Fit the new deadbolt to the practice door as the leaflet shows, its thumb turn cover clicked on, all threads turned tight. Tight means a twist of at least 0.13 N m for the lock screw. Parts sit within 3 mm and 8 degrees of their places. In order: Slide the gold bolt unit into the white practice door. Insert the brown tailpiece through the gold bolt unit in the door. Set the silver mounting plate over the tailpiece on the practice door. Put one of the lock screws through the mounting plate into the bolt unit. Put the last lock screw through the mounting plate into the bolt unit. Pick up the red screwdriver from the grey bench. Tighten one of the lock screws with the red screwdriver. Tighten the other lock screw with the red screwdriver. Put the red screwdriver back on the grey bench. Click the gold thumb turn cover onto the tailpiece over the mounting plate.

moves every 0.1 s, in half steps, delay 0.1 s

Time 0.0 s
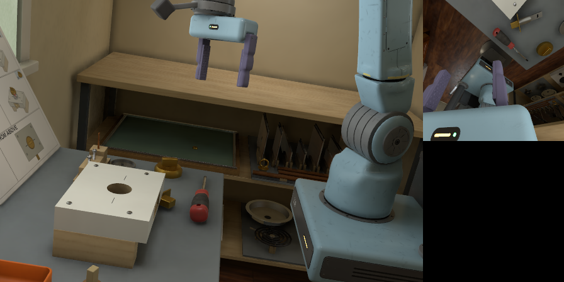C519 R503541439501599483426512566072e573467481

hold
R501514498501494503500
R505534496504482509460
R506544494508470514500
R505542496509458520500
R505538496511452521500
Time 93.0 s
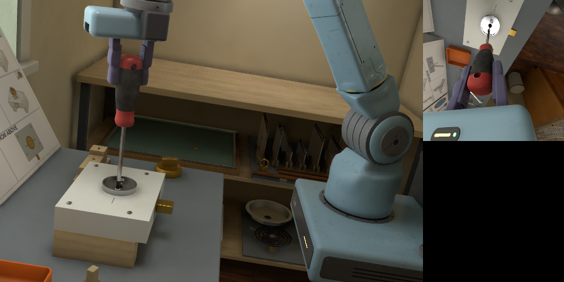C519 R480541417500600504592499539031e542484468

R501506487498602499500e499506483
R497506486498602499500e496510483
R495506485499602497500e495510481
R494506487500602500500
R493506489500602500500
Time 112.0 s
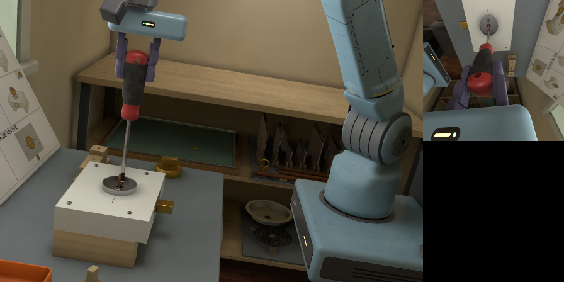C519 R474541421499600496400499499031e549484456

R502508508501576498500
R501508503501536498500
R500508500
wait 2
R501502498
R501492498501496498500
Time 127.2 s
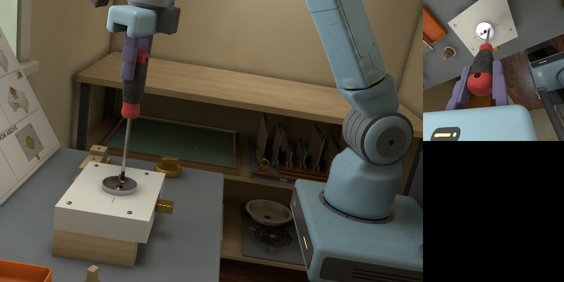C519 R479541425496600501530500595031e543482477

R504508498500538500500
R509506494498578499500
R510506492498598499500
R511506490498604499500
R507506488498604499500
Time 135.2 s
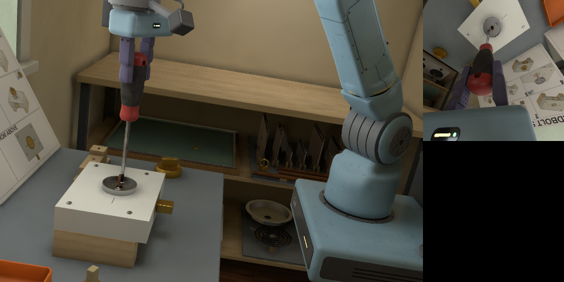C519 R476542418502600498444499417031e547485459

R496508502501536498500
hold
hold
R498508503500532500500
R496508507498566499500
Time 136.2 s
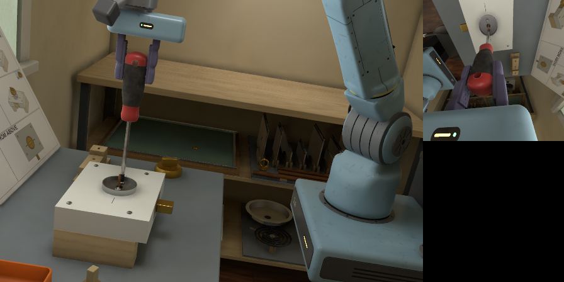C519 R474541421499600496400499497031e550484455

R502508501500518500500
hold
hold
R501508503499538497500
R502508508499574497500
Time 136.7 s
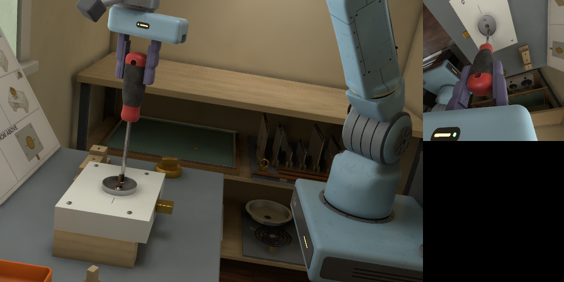C519 R474541422498600496403499524031e551484454

R506508509501588498500
R507508507501584498500
R505508503499552497500
R502508501499520497500
R503508499501508498500
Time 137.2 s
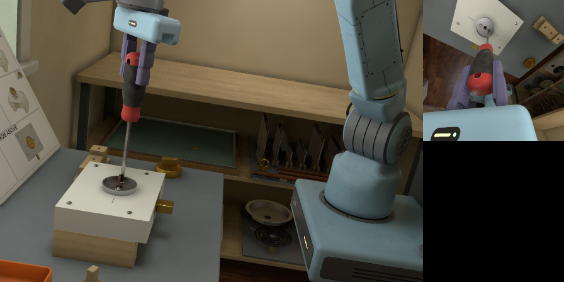C519 R475541424496600498435499576031e555483451

hold
hold
R498504499499498497500
R498500499499492497500
R501492498
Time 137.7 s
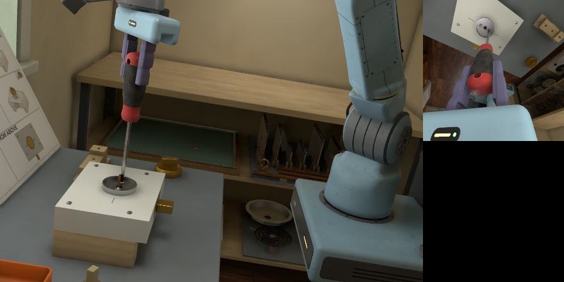C519 R475541424496600498436499577031e555483451

R504480500500498500500
R510464511501498498500
R518458528506494499500
R538480556515480498500
R558512582525466497500
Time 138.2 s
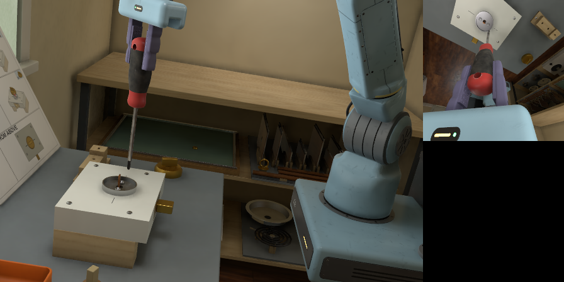C519 R477535427497600499432499574031e556481454

R564536591530456493500
R563548588535452489500
R562558583535452484500
R561564580537452483500
R559568576534454479500
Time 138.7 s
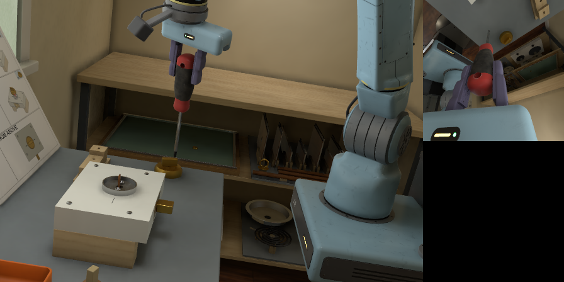C519 R494544450500596526409489540031e568473462

R556574565532458478500
R543578541525470482500
R533578515515482488500
R516562489503492495500
R503546472494498499500
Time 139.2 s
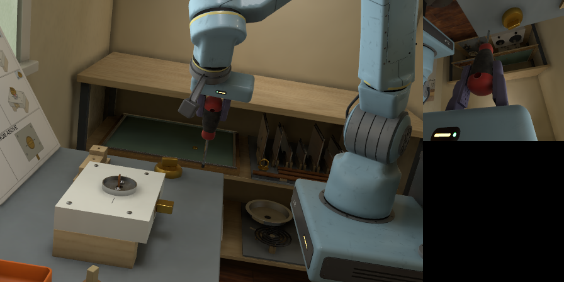C519 R507564463503587549400500506031e570473460

R499544455483500501500
R498554445474500500500
R497562447468500502500
R496564449466500502500
R498568454466500502500
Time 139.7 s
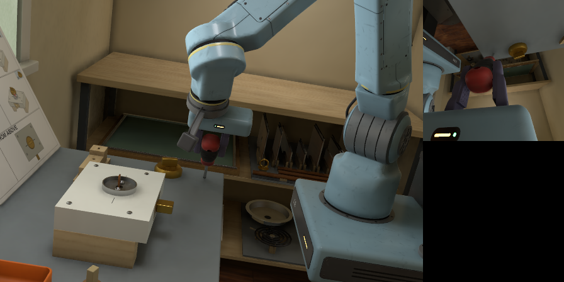C519 R507578452502593536400500505032e565477455

R498570461467500501500
R499566471471500501500
R497556482476500501500
R498546487478500501500
R500538493483500501500
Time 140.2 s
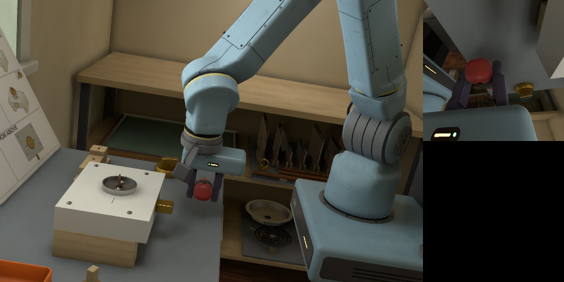C519 R507595443501599512400500505032e555481454

R499522497490500501500
hold
hold
R500500500497500501513
hold
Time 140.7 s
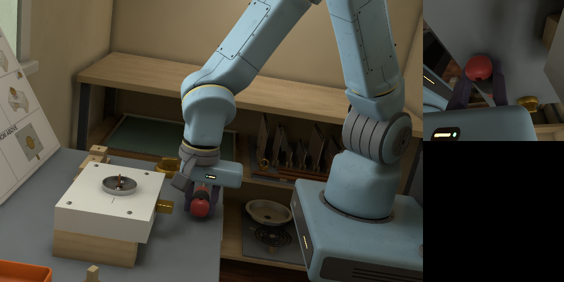C519 R507600442500600504400500506031e552483456

hold
hold
hold
R494500499
R488500500
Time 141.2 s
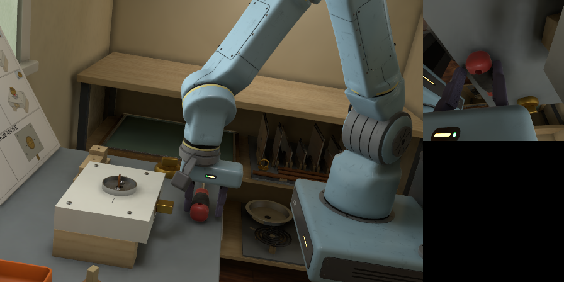C519 R507600442500600503400500506044e551483456

hold
hold
hold
R500478500
R499452502500498500480
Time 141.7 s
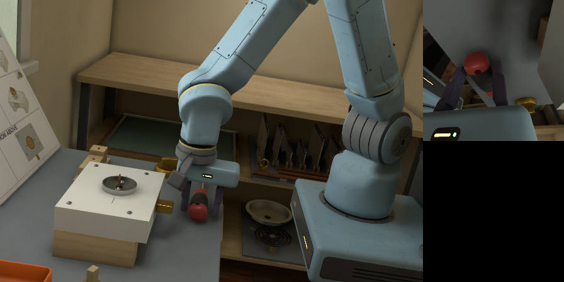C519 R505600442500600503400500506044e551483456

R499432509499486502500
R498426518500470504500
R497436528498456508500
R496456533498448508500
R493470538499444509500
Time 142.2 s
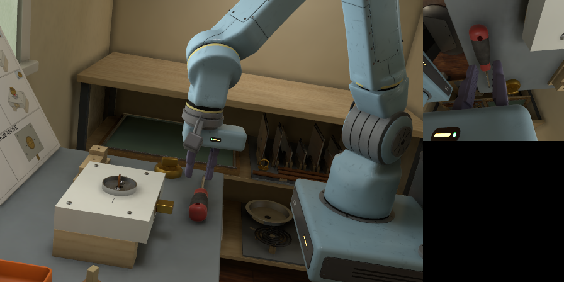C519 R505584446496600502401497485024e560475466

R494476541501442510500
R494482544503442511500
R492486544503442511500
R493490545503444511500
R492494547504444512500
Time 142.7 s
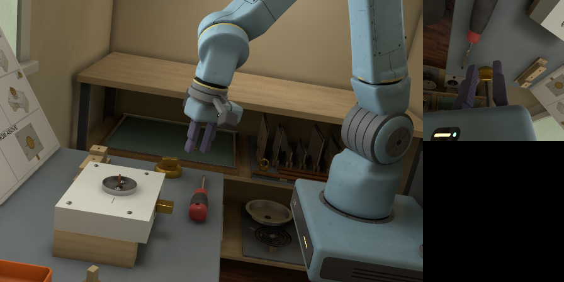C519 R503578457487599498424489436024e565470477

R493498545506444513500
R492500547508442514500
R491502546508444514500
R490506548508444514500
R491508546509444515500
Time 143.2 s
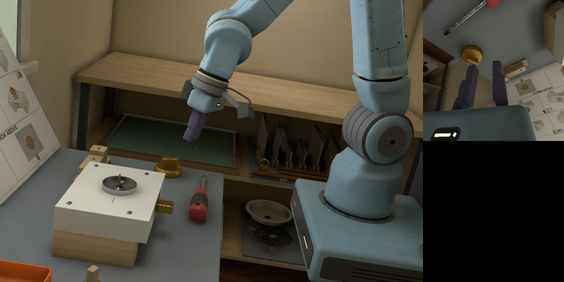C519 R501577469478597493469486406024e568469486

R491512546511446516500
R487518544514446516500
R484526544514448516500
R483536536509460512500
R483542527506474509500
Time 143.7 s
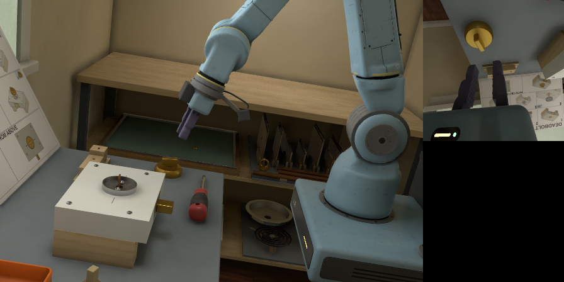C519 R498582482468594489522496402024e564470496

R489530514
R495510504502496501500
R500500500500500500500
hold
R501502498500502500500
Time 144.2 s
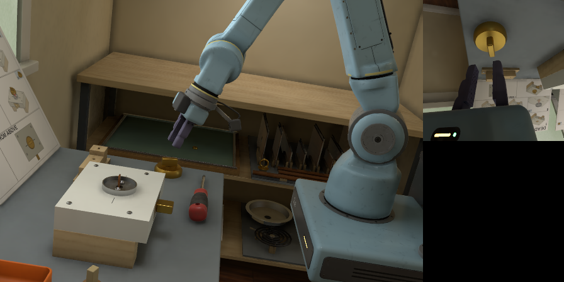C519 R495588486466593488534500406024e558473501

R499514494500508500500
R495528490500514500500
R493532489500512500500
R491532492500506500500
R490530496
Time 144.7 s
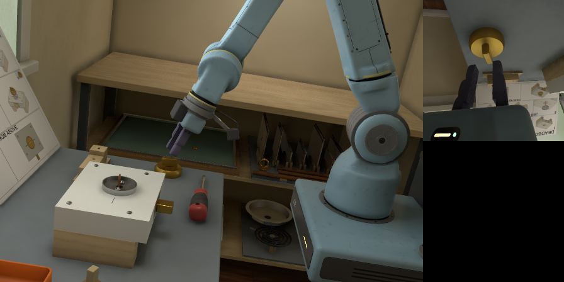C519 R494593484465593490526500404024e553475497

R490528496500502500476
R493516500
R497506505
hold
hold
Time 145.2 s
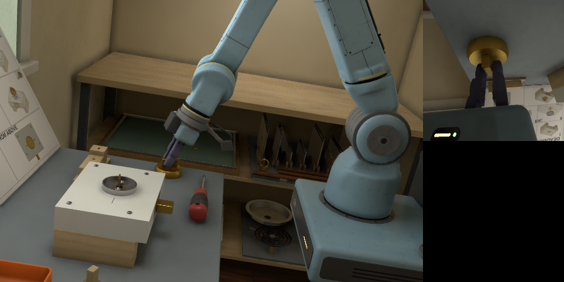C519 R492598484465593491525500403011e547478496

R500500500
hold
hold
hold
R499470497500498500500
R497438489501494498500
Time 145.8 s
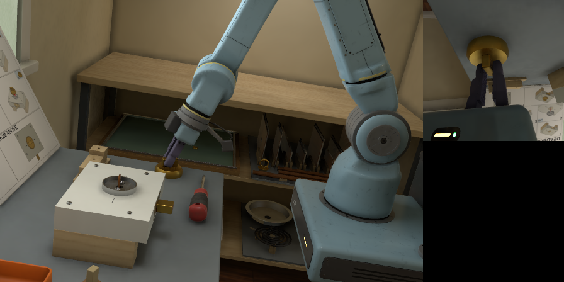C519 R492598484465593491525500403010e547478496

R495418466504480498500
R489420442505466496500
R485428425504454493500
R483438417504446493500e504498509
R482448411501442494500e488506509
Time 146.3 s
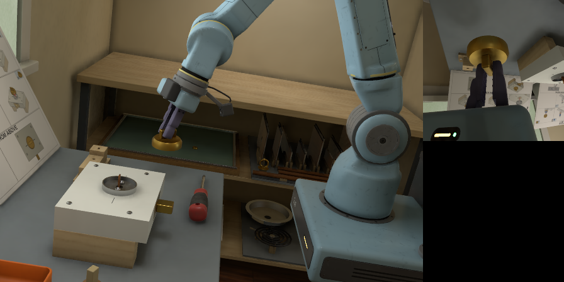C519 R490577470473595485552502415010e560472495

R482456407500442496500e475512503
R481462401499442497500
R479468400497444498500
R479474400496444500500
R480480399493444503500
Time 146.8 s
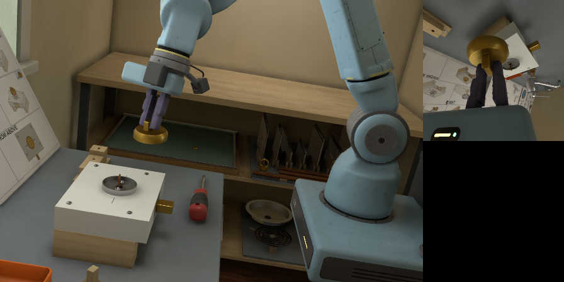C519 R484566444487596474589499454010e552475495

R479488393492446502500
R478500398492452502500
R482518419493468503500
R488530446496486502500
R495522474
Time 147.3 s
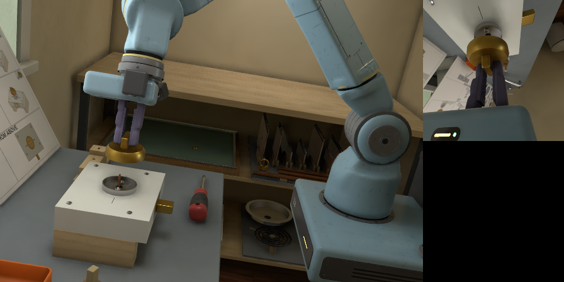C519 R479567419498594465600500494010e535486489

R498510492
hold
hold
R499514502498500499500
R499528502497500501500
